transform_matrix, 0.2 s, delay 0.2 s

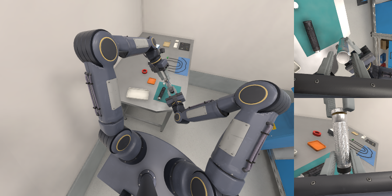R 498 82 137, 82 57 -9, 54 -69 48, 29. L 502 139 215, 0 -57 -82, -21 -80 56, 40. Camera 36 33 677, 49 25 -83, 46 -89 0
right matrix: -0.216 0.537 0.816 0.498 0.440 -0.693 0.572 0.082 0.872 0.482 -0.087 0.137; gripper: 0.029
left matrix: 0.978 -0.210 -0.002 0.502 -0.173 -0.802 -0.572 0.139 0.119 0.560 -0.820 0.215; gripper: 0.040

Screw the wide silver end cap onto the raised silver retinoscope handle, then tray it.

right matrix: -0.216 0.536 0.816 0.498 0.438 -0.694 0.572 0.082 0.872 0.481 -0.085 0.137; gripper: 0.018
left matrix: 0.978 -0.210 -0.002 0.501 -0.174 -0.801 -0.572 0.139 0.119 0.560 -0.820 0.214; gripper: 0.018
